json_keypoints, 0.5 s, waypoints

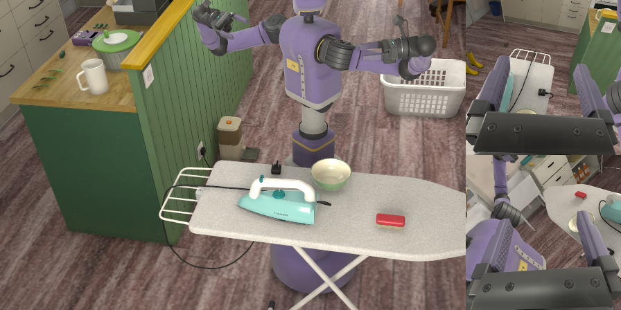R 294 -74 1384, -13 99 -7, 91 9 -39, 68. L 135 354 1379, 73 -68 -7, -68 -73 -4, 68. Camera 1345 1321 2194, -45 -65 -61, -77 63 -9
{"right": {"points": [309.4, -192.6, 1392.8, 253.5, -78.1, 1401.6, 333.9, -69.9, 1366.9]}, "left": {"points": [47.6, 435.6, 1387.1, 104.9, 321.9, 1376.8, 165.1, 385.9, 1380.4]}}

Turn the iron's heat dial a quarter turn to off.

{"right": {"points": [309.2, -192.7, 1270.4, 253.1, -78.2, 1279.1, 333.7, -70.0, 1244.6]}, "left": {"points": [47.8, 435.3, 1265.3, 105.1, 321.5, 1255.0, 165.4, 385.6, 1258.8]}}
